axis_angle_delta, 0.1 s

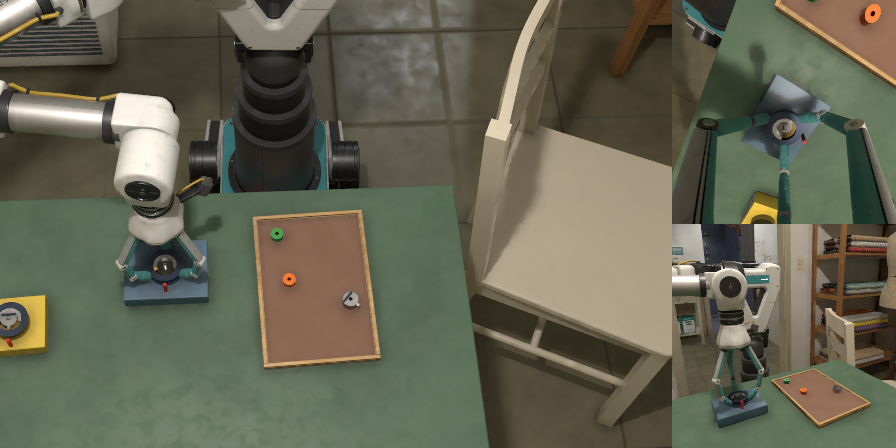R 428 -173 43, 1 0 -100, 100 4 1, 48, tips 0 -30 198, 26 15 198, -27 16 198. Camera 1137 -8 1550, -46 6 -89, 3 100 5

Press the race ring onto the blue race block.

position: 0.0 0.0 -1.6; rotation: 0.18 0.92 -0.36 0.4; gripper: 3.3; thumb: 0.0 3.7 -1.3; index: -4.5 -2.6 -2.0; middle: 4.5 -2.7 -2.0
